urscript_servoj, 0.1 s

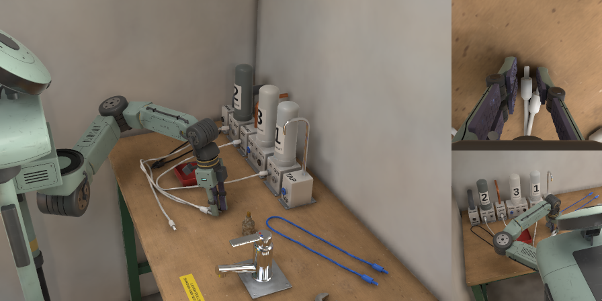R joints -59 100 75 122 -103 -87 -20, 646 -56 22, 13 -13 -98, -71 -70 0, 24. Torso joints 582. Base. Camera 202 -1207 949, 33 80 -51, 93 -38 1
servoj([-1.0337, 1.7410, 1.3119, 2.1363, -1.7939, -1.5219, -0.3501])
rq_move(204)
set_torso([0.582])
set_base([0.000, 0.000, 0.0000])

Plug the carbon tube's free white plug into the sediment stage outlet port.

servoj([-1.0794, 1.7297, 1.2995, 2.1742, -1.7983, -1.5275, -0.3429])
set_base([0.000, 0.000, 0.0002])
